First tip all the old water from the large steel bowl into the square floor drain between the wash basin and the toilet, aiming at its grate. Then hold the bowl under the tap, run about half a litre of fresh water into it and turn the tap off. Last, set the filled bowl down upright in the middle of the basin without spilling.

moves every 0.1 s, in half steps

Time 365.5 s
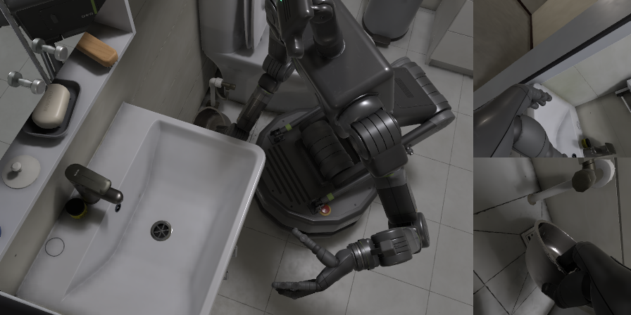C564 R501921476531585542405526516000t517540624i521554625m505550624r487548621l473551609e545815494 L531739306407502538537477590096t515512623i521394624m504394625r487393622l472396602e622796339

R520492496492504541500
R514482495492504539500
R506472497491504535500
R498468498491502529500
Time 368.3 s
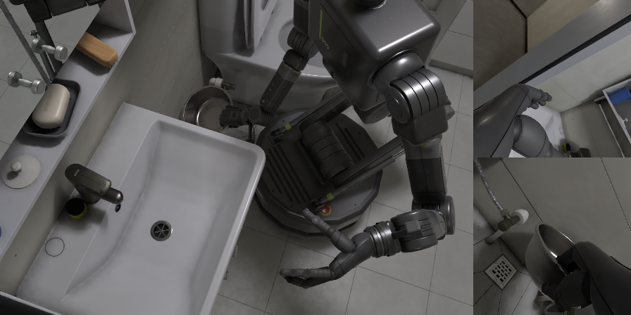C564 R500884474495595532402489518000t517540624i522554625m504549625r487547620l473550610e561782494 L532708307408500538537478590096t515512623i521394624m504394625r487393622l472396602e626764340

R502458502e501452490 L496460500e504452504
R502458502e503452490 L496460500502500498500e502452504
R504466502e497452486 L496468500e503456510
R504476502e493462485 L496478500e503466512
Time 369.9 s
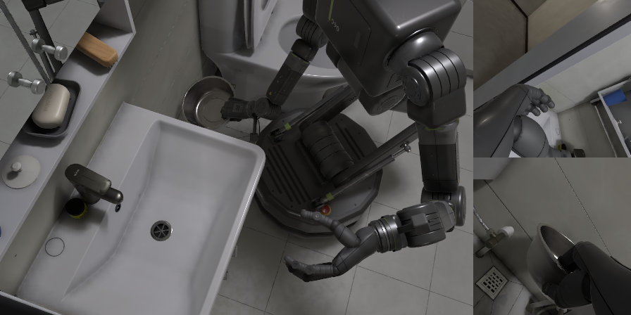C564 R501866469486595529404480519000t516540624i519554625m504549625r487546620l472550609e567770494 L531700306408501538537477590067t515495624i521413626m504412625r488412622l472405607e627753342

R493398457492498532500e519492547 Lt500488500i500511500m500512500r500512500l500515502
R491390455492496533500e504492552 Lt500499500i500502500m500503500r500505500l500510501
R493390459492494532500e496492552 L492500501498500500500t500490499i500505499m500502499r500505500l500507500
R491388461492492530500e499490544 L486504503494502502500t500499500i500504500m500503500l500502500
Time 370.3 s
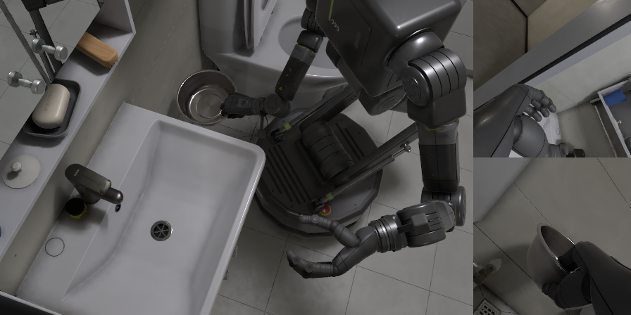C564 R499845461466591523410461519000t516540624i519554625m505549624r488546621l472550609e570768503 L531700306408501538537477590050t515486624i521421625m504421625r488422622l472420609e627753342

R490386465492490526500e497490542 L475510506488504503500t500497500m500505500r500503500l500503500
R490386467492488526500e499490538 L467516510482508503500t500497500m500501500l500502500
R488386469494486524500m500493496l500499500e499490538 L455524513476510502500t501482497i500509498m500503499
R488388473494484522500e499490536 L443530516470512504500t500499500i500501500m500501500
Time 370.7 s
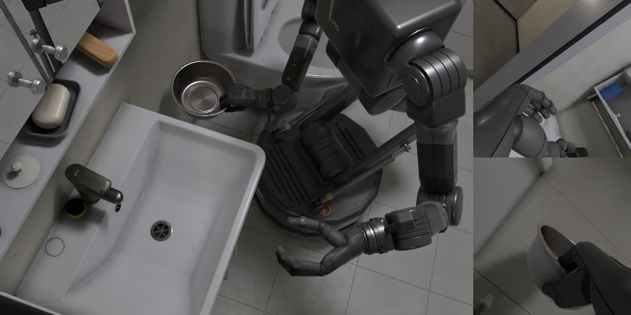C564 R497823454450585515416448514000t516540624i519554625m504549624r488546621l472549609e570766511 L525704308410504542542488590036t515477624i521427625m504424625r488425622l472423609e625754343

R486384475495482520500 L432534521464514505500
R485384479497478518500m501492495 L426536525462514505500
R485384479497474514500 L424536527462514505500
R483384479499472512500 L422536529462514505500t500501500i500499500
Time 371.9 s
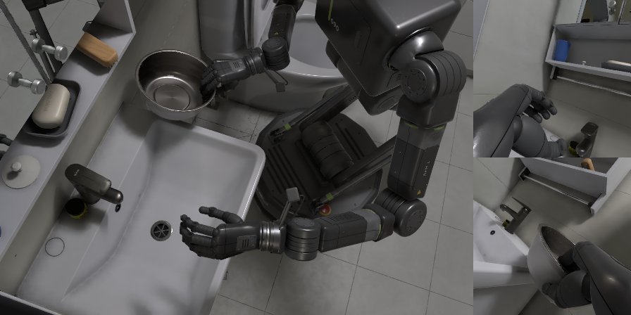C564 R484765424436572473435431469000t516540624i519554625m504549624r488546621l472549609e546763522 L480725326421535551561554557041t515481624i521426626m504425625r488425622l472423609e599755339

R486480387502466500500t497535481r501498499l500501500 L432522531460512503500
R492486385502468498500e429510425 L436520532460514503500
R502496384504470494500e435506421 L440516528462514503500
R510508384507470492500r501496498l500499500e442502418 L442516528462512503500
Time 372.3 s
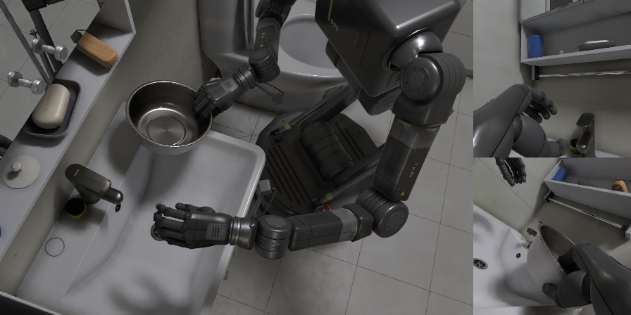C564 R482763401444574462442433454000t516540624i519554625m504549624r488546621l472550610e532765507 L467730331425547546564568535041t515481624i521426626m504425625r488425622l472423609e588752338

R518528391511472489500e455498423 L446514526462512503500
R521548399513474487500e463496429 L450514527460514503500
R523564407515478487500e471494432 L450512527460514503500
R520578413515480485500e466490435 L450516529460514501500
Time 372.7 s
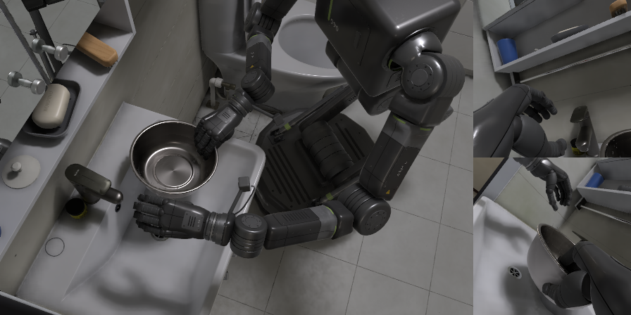C564 R486771381458581460447442439000t516540624i519554625m504549624r488546621l471550610e524765492 L457734336428557539565575510041t515481624i521426626m504425625r488425622l472423609e577749339

R510576412513486487500e469488430 L448518528462514503500
R494564409509490489500 L446520528462516503500
R472536408502498494500 L444524528466514504500
R446506414498504500500 L446524526472512502500
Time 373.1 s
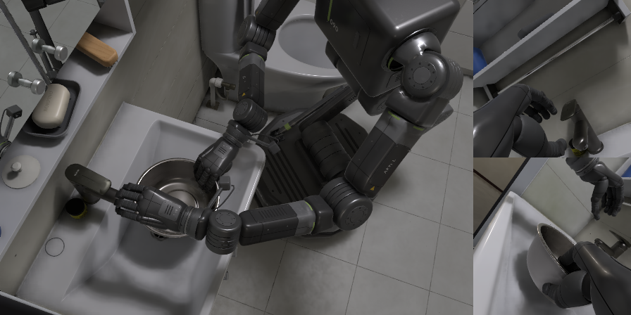C564 R486784363467587463448450431000t516540624i519554625m504549624r488546621l471550610e520762477 L446739341430565531563576484041t515481624i521426626m504425625r488425622l472423609e565745341

R431484433494508504500 L454524525482508501500
R429480461 L469518518490504501500
R439484484496504502500e472476476 L483510511
R456488497e475482490
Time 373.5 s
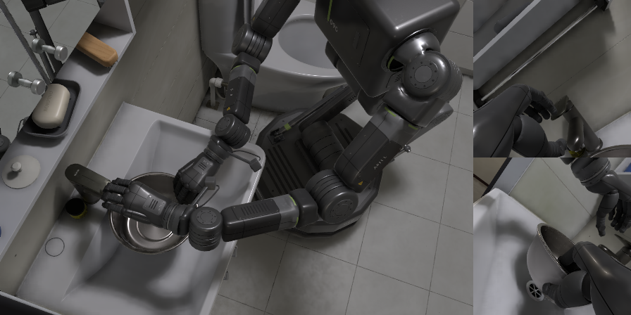C564 R472782353465586462446448434000t516540624i519555625m504549624r488546621l471550610e515757466 L439743344431567528562575475041t515481624i521426626m504425625r488425622l472423609e558743344

R476492500e486490497
Rt497534482i500476488m501492496r500497498l501499499
hold
hold
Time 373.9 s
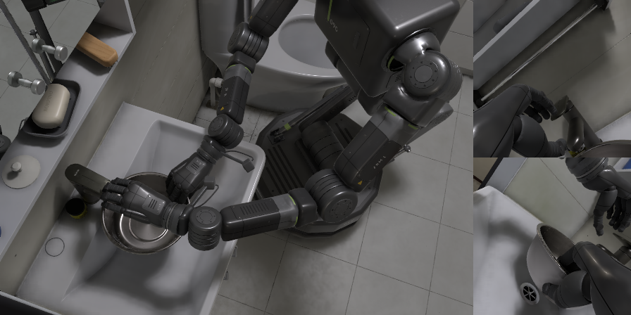C564 R469781353464585462446448434000t516540624i520555625m503549624r488546621l472550609e513755465 L439743344431567528562575475041t515481624i521426626m504425625r488425622l472423609e558742344

R500498504498502502500
hold
L502496504
L502494504
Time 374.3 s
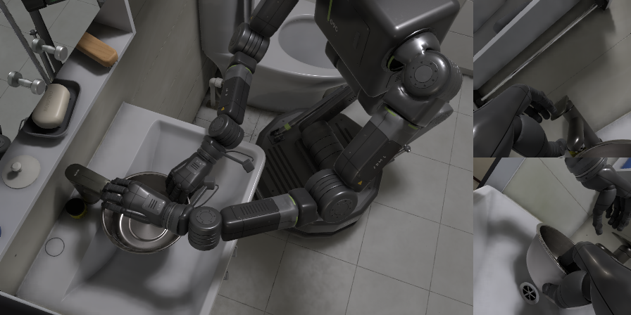C564 R469781353464585462445447435000t516540624i520554625m503549624r487546621l472550609e514756465 L439743344431567528562575475041t515481624i521426626m504425625r488425622l472423609e558743344

hold
L502496502
hold
hold
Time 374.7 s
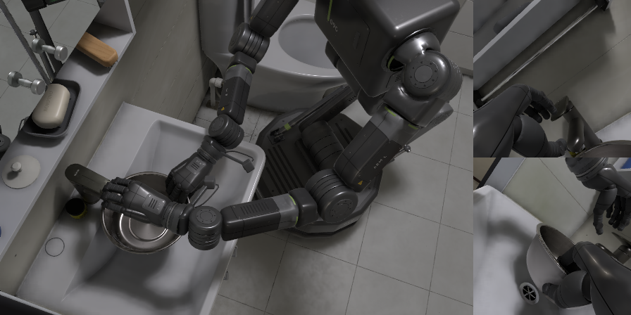C564 R469781353464585462445447435000t516540624i520554625m503549624r487546621l472550609e514756465 L439743344431567528562575475041t515481624i521426626m504425625r488425622l472423609e558743344

L494496506
Rt496535481r501498499l500499500 L483496511
L471496516
L463498519
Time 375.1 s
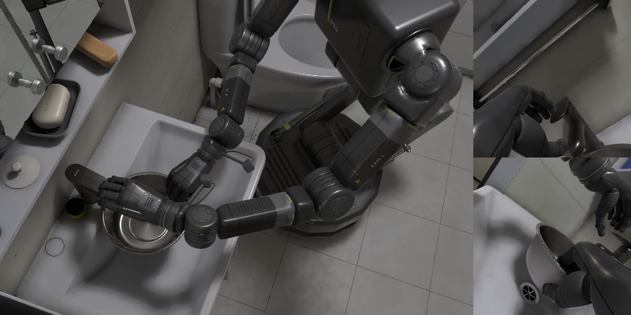C564 R469781353464585462445447435000t516540624i520554625m503549625r488547621l471550610e514756465 L436743345431567528562575475041t515481624i521426626m504425625r488425622l472423609e556741345

L459498519
L461498519
L467496518
L475496514
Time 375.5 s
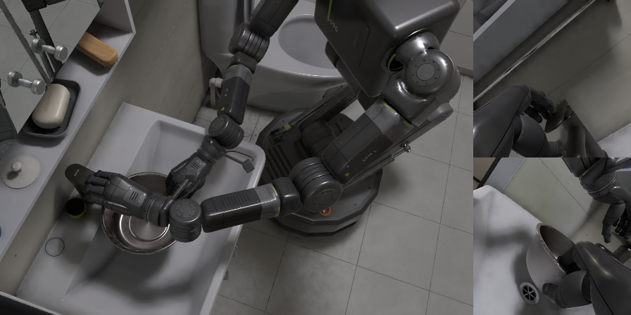C564 R469781353464585462445447435000t516540624i520554625m503549625r488547621l471550610e514756465 L428743349431567528562575475041t515481624i521426626m504425625r488425622l472423609e548737349

L487498509
R502496502
Lm500501500
hold
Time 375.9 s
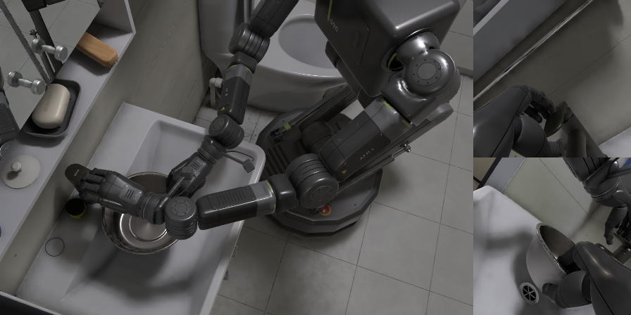C564 R469781353464585462445447435000t516540624i520554625m503549625r488547621l471550610e514756465 L426743349431566528561575475041t515481624i521425626m504425625r488425622l472423609e546735350

hold
L500482502
L500466502m500502500
L500454502m500501500
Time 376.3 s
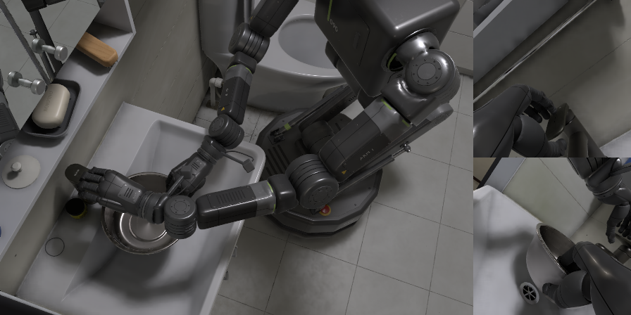C564 R469781353464585462445447435000t516540624i520554625m503549625r488547621l471550610e514756465 L426740349431566528562575475040t515481624i521425626m504426625r488425622l472423609e546735350

L500458502
L498458504t500498500m500499500
L496462504t500497500
L498476504t500496500
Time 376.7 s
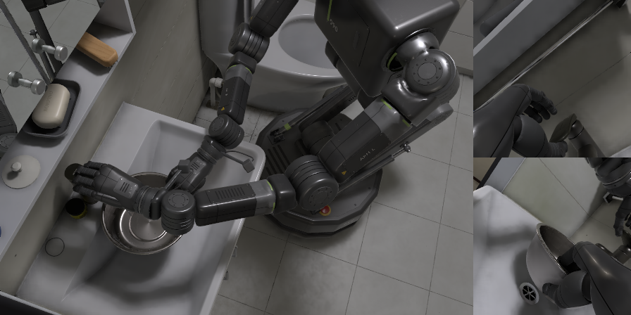C564 R469781353464585462445447435000t516540624i520554625m503549625r488547621l471550610e514756465 L425733350431567528562575475043t515484625i521425626m504426625r488425622l472423609e545732348

Lt500495500
hold
Rt496534482i499476487m502491495r500498499l502499499 Lt499495499
Rt504537480i499480490m502492495r500497498l502498499 Lt499495499
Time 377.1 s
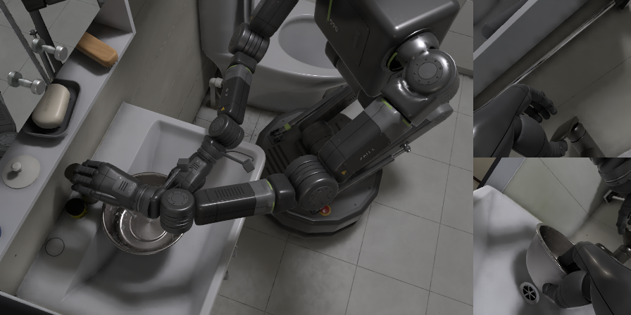C564 R469781353464585462445447435000t516540624i520554625m504549625r488547621l472550610e514756465 L425732350431567528562575475042t516482625i521425626m504425625r488425622l472423609e545732348

Lt499495499
hold
hold
hold
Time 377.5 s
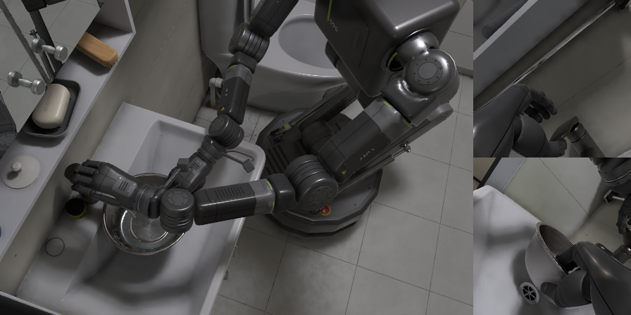C564 R469781353464585462445447435000t519540624i523555625m506549624r487547621l473550609e514756465 L425732350431566528562575475040t515481624i521425626m504425625r488425622l472423609e545732348

hold
Lt499496500
hold
Lt498496500
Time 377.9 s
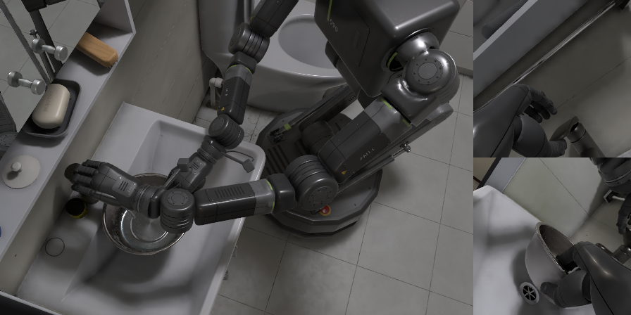C564 R469781353464585462445447435000t519540624i523555625m506549624r487547621l473550609e514756465 L425732350431566528562575475040t515481624i521425626m504425625r488425622l472423609e545732348

hold
hold
hold
Lt500497500
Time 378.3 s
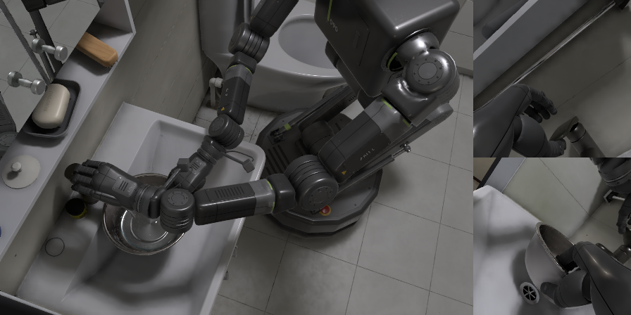C564 R469781353464585462445448435000t519540624i523555625m506549624r487547621l473550609e514756465 L425732350431566528562575475040t514480625i521425626m504425625r488425622l472423609e545732348

hold
Lt500497499
hold
hold
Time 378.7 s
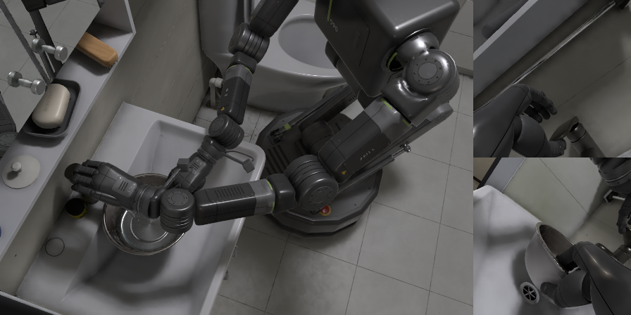C564 R469781353464585462445448435000t519540624i523555625m506549624r487547621l473550609e514756465 L425732350431567528562575475040t515480624i521425626m504425625r488425622l472423609e545732348

hold
hold
Lt500498500
hold
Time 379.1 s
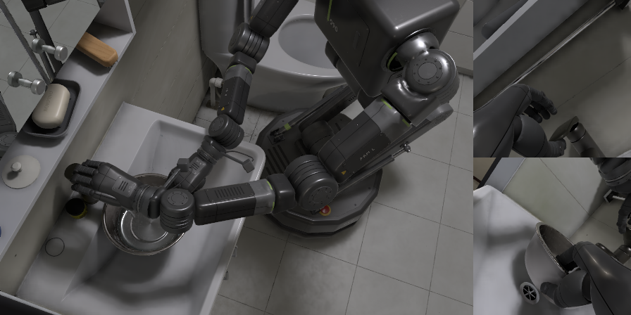C564 R469781353464585462445448435000t519540624i523555625m506549624r487547620l473550609e514756465 L425732350431566528562575475040t515480624i521425626m504425625r488425622l472423609e545732348

hold
hold
hold
hold
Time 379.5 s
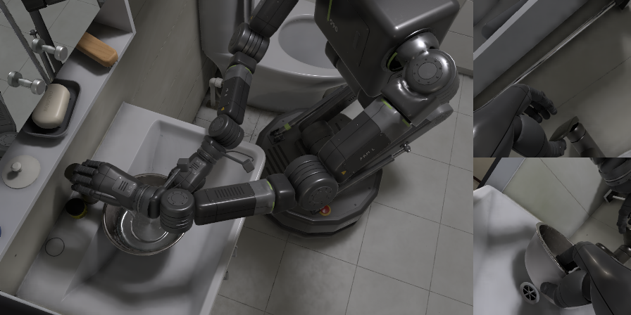C564 R469781353464585462445448435000t519540624i523555625m506549624r487547620l473550609e514756465 L425732350431566528562575475040t515481624i521425626m504425625r488425622l472423609e545732348

Lt501498500
hold
hold
hold
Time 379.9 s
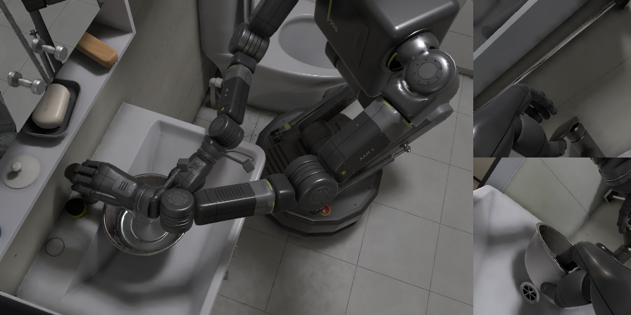C564 R469781353464585462445448435000t519540624i523555625m506549624r487547620l473550609e514756465 L425732350431566528562575475040t515481624i521425626m504425625r488425622l472423609e545732348

hold
hold
hold
hold
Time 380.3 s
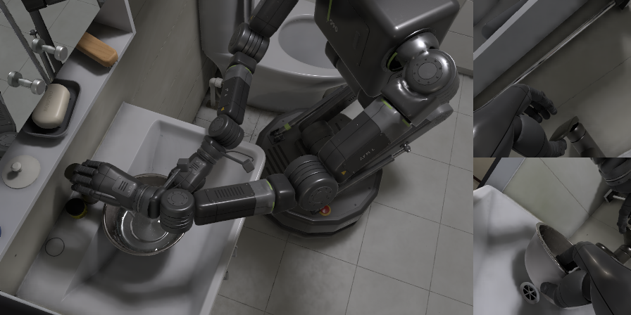C564 R469781353464585462445448435000t519539624i523554625m506549624r487547620l473550609e514756465 L425732350431567528562575475040t515481624i521425626m504425625r488425622l472423609e545732348

hold
hold
Lt500498500
hold
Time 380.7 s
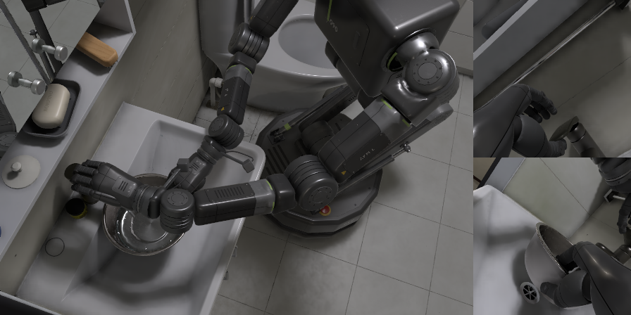C564 R469781353464585462445448435000t519539624i523554625m506549624r487547620l473550609e514756465 L425732350431567528562575475040t515481624i521425626m504425625r488425622l472423609e545732348

hold
hold
hold
hold
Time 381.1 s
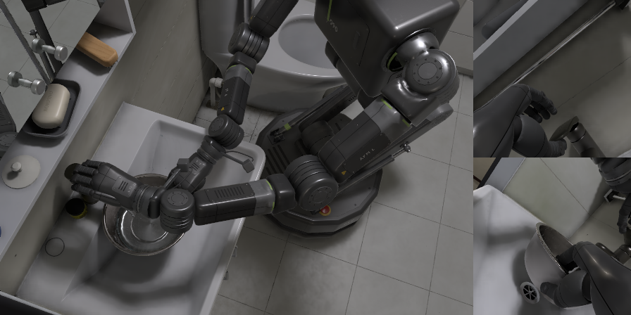C564 R469781353464585462445448435000t519539624i523554625m506549624r487547620l473550609e514756465 L425732350431567528562575475040t515481624i521425626m504425625r488425622l472423609e545732348

hold
hold
hold
hold
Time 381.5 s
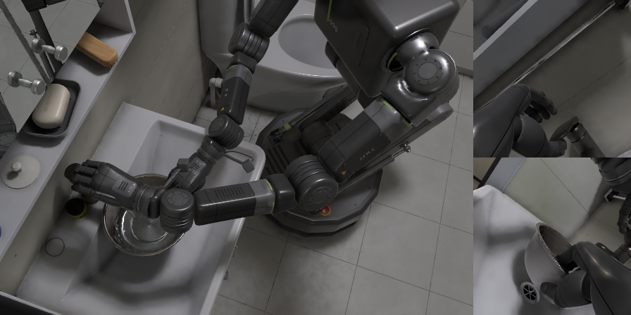C564 R469781353464585462445448435000t520539624i523554625m506549624r487547620l473550609e514756465 L425732350431567528562575475040t515481624i521425626m504425625r488425622l472423609e545732348

hold
hold
hold
hold
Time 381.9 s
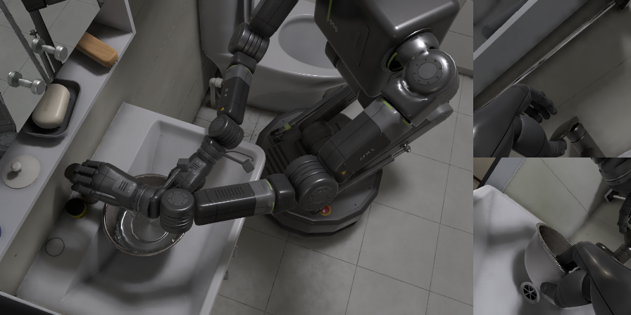C564 R469781353465585462445448435000t520539624i523554625m506549624r487547620l473550609e514756465 L425732350431567528562575475040t515481624i521425626m504425625r488425622l472423609e545732348

hold
hold
hold
hold
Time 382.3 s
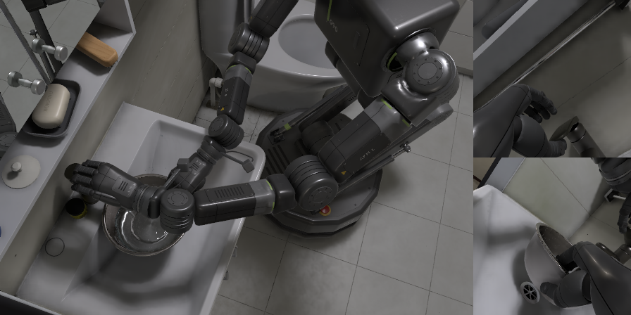C564 R469781353465585462445448435000t520539624i523554625m506549624r487547620l473550609e514756465 L425732350431567528562575475040t515481624i521425626m504425625r488425622l472423609e545732348

hold
hold
hold
Ri496481491m499493496r501497499
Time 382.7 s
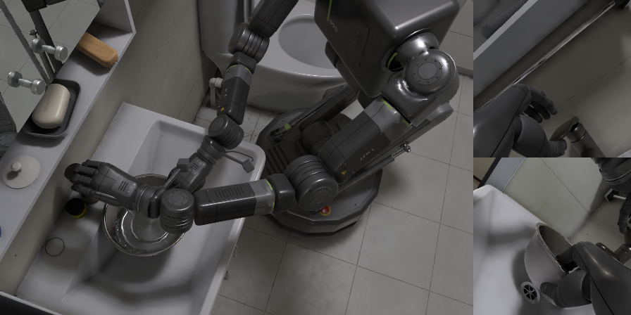C564 R469781353465586462445448435000t520539624i523554625m506549624r487547620l473550609e514756465 L425732350431567528562575475040t515481624i521425626m504425625r488425622l472423609e545732348

Lt499498500
hold
hold
hold
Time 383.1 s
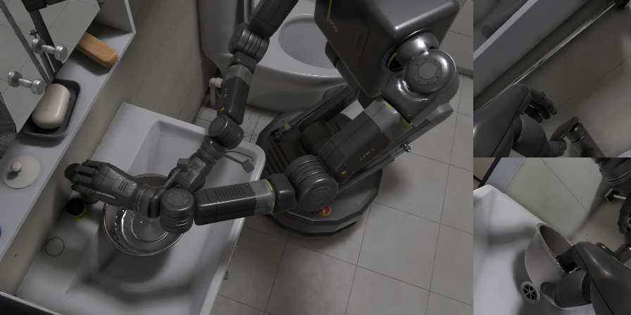C564 R469781353465586462445448435000t520539624i522554625m505549624r488546621l473550609e514756465 L425732350431567528562575475040t515481625i521425626m504425625r488425622l472423609e545732348

hold
Lt500498499
L504504502
L508520501
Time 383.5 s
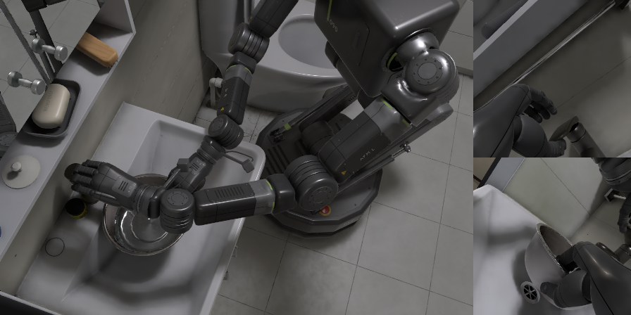C564 R469782353465586462445448435000t520539624i522554625m505549624r488546621l473550609e514756465 L425733350431566528562575475040t515480624i521425626m504425625r488425622l472423609e545732348

L508536501t500499500
L506542500t500501501
L504544502t500502501
L504542502
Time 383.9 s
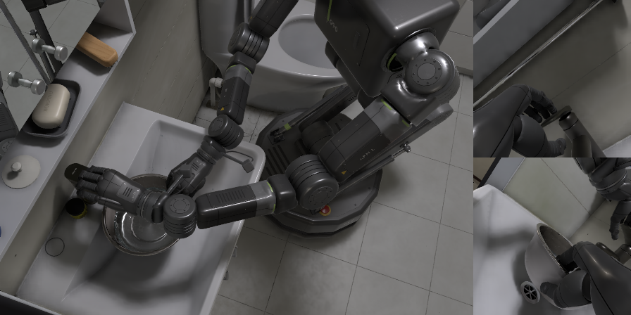C564 R469781353465586462445448435000t520539624i522554625m505549624r488546621l473550609e514756465 L426739349430566528561575475041t515480625i521425626m504424625r488425622l472423609e546735350

L504544504
L500528504i500502500m500503500
L500516506498500496500
hold
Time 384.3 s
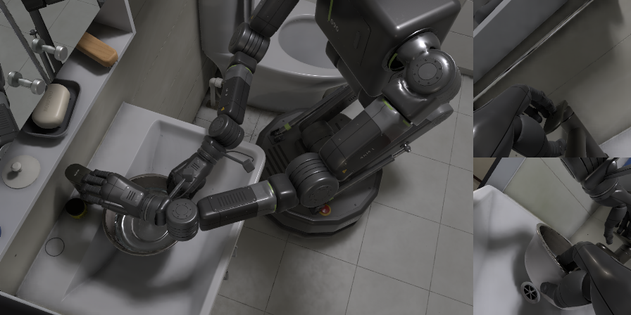C564 R469781353465586462445448435000t520539624i522554625m505549624r488546621l473550609e514756465 L426743349430565528560576476043t515481625i521424626m504422625r488425622l472423609e546736351

Lm500505501
R502492500 L498514504i500503500m500506501
R508496497500500504500 L498504504i500504499
R517498493504502502500 L502494504m500507500
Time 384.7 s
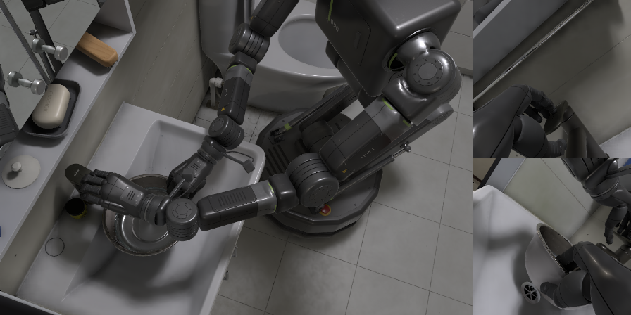C564 R470781352465586462445449435000t520539624i522554625m505549624r488546621l473550609e514756465 L426743349430565528561576475042t515481625i521425626m504423626r488425622l472423609e546736351

R531506486510504501500e506494476 L520488497
R544510479512508499500e500486466 L545482485
R544520479512508499500e498482466 L570476467i500499501m500504499
R535524484510506501500e498484470 L584470452m500499500
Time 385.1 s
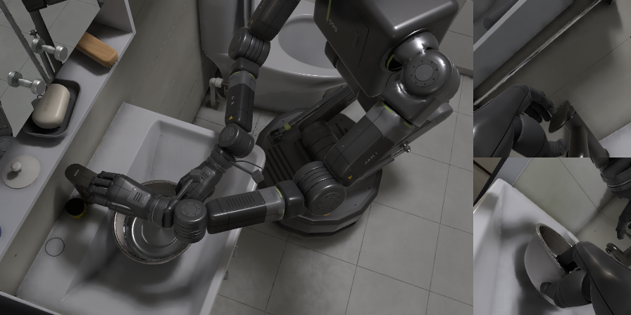C564 R476785349466590471440456433000t520539624i522554625m505549624r488546621l473550609e514753459 L433740346431567528562574475038t515481625i521427625m504430625r488425622l472423609e553739346

R521530493e493486481 L575458433m500497500
R512530499e491488489 L560446420i500499500m500496500
R504528502e490492493 L542442423
R500524504e494494496 L533450436
